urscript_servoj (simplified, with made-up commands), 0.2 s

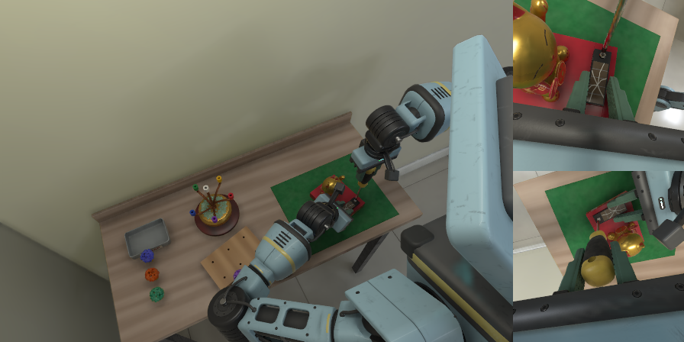R joints 122 8 -88 99 -85 92 90, 427 35 982, 2 0 -100, -1 100 -1, 33. L joints 72 52 -71 124 -115 44 -11, 414 80 826, 20 -69 -70, -97 -26 -2, 25. Torso joints 409. Base. Camera 86 445 1769, 51 -15 -84, -38 -92 -7
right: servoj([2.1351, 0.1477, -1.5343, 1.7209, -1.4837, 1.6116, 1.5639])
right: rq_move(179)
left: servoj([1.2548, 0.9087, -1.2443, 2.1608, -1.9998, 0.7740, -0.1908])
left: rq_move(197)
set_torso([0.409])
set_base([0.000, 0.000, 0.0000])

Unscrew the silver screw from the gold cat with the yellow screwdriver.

right: servoj([2.1427, 0.1511, -1.5424, 1.7225, -1.4753, 1.6038, 1.9981])
right: rq_move(220)
left: servoj([1.2548, 0.9083, -1.2444, 2.1600, -2.0004, 0.7738, -0.1906])
left: rq_move(210)
